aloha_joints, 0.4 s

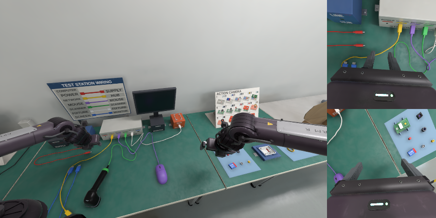R joints 108 43 -120 115 -62 -14 159, 496 -168 179, 34 0 -94, 0 -100 0, 110. L joints 46 94 -70 105 -49 -15 122, 422 513 108, 32 15 -94, 41 -91 -1, 36. Torso joints 787. Base. Camera 138 20 709, 76 17 -63, 22 -98 0
[0.799, 1.643, -1.222, 1.835, -0.848, -0.265, 2.128, 0.33, 1.892, 0.743, -2.095, 2.011, -1.078, -0.247, 2.783, 1.00, 0.787, 0.000, 0.000, 0.000]

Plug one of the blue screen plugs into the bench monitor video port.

[0.764, 1.917, -1.420, 1.959, -0.592, -0.146, 2.027, 0.33, 1.889, 0.742, -2.097, 2.008, -1.075, -0.249, 2.781, 1.00, 0.788, 0.000, 0.000, 0.000]
